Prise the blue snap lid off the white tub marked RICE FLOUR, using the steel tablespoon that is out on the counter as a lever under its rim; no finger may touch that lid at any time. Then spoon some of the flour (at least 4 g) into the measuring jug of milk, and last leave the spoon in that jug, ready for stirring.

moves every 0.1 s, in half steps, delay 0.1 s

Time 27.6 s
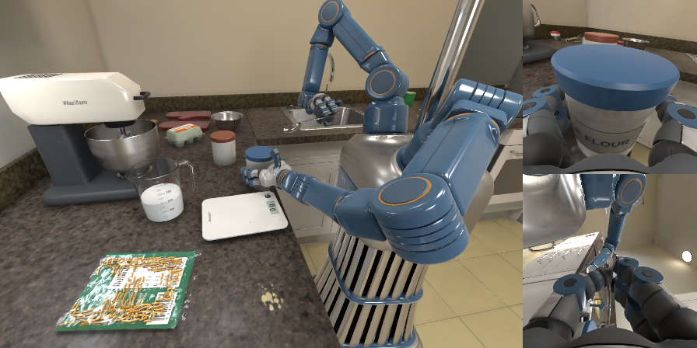C530 R556558446515499401476403497000t500490614i515511620m485509619e567484512 L499596423445513582581485557100t500562616i516439618m485440617e552556312

Lt500496500m500505500
Rt499514490 Lt500496500i500504500m500501500
Rt499514490 Lt500496500m500499500
Rt499514490 Lt500501500i500504499
Rt499514490 Li500504499
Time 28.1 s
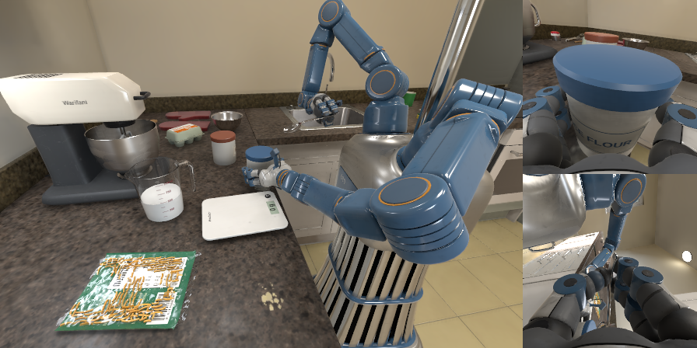C530 R556558446515499401476403497000t500490614i515511620m485509619e567484512 L499596423445513582581485557092t500558616i516445618m485442617e552556312

Rt499513490 Li500504500
Rt499513490 Li500505500
Rt499513490 Li500506500
Rt499514491m500483488
Rt499514491 Lt500497500i500502500m500504500
Rt499514491 Lt500487501i500507500m500510501
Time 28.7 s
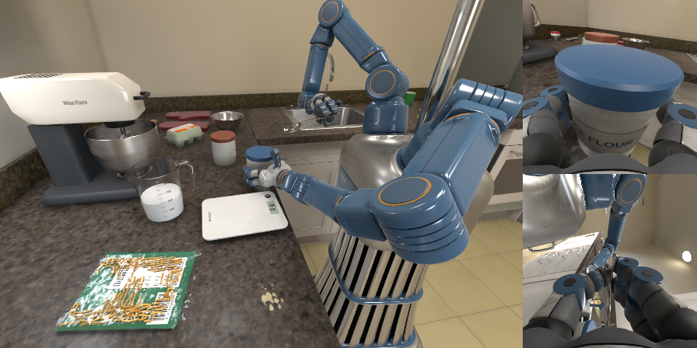C530 R556558446515499401476403497000t500490614i515511620m485509619e567484512 L499596423445513582581485557091t500560616i516450617m485442617e552556312

Rt499514490 Lt500479501i500513500m500517501
Rt499514490 Lt500478500i500516499m500517501
Rt499514490 Lt500477499i500519499m500518500
Rt499514490 Li500518498
Rt499514490
R499502498t499514490
R500506494t499514490
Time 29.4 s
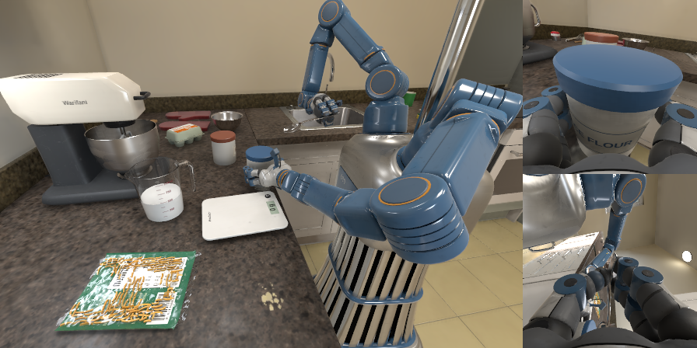C530 R556558446515499401476403497000t500490614i515511620m485509619e567484512 L499596423445513582581485557086t500556616i516450617m485445617e552556312

R499516485t499514490
R500526477t499514490e471524502
R498532471t499514490
R498534471t499514490
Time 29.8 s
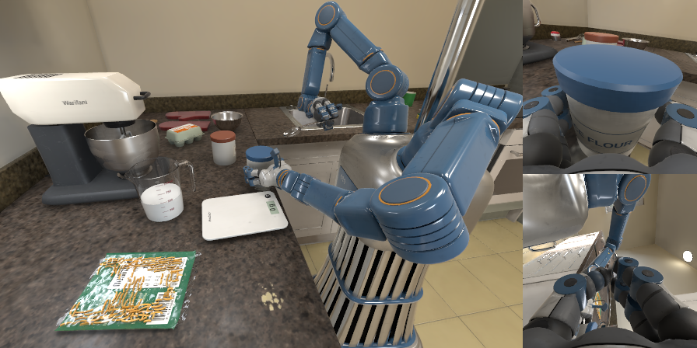C530 R556562442515499401476403497000t500490614i515511620m485509619e561490513 L499596423445513582581485557086t500556616i516450617m485445617e552556312

R496534478t499514490i504478485
R495532487t499514490
R493530492t499514490
R492526496t499514490
